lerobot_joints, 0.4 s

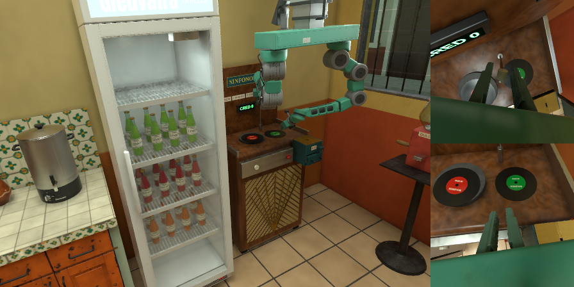R joints -69 -58 37 105 104 88 46, 259 -59 1036, 76 -7 -64, 6 -98 18, 16. L joints -29 10 45 54 147 110 137, 544 -71 1151, 25 -18 -95, -59 -81 0, 35. Torso joints 540. Base. Camera -1192 1178 1760, 83 -39 -40, -45 -89 -7
{"right_j1.pos": -69.1, "right_j2.pos": -58.0, "right_j3.pos": 36.5, "right_j4.pos": 104.9, "right_j5.pos": 103.8, "right_j6.pos": 88.1, "right_j7.pos": 45.7, "right_grip.pos": 16, "left_j1.pos": -28.6, "left_j2.pos": 9.6, "left_j3.pos": 44.7, "left_j4.pos": 54.0, "left_j5.pos": 146.9, "left_j6.pos": 109.8, "left_j7.pos": 137.2, "left_grip.pos": 33, "t1.pos": 539.5, "forward.pos": 0.0, "left.pos": 0.0, "turn_left.pos": 0.0}

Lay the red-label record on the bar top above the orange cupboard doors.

{"right_j1.pos": -75.4, "right_j2.pos": -48.6, "right_j3.pos": 37.4, "right_j4.pos": 91.4, "right_j5.pos": 92.1, "right_j6.pos": 96.0, "right_j7.pos": 34.0, "right_grip.pos": 16, "left_j1.pos": -28.2, "left_j2.pos": 2.6, "left_j3.pos": 48.0, "left_j4.pos": 59.6, "left_j5.pos": 145.5, "left_j6.pos": 112.8, "left_j7.pos": 135.4, "left_grip.pos": 35, "t1.pos": 539.4, "forward.pos": -0.1, "left.pos": 0.1, "turn_left.pos": 0.0}
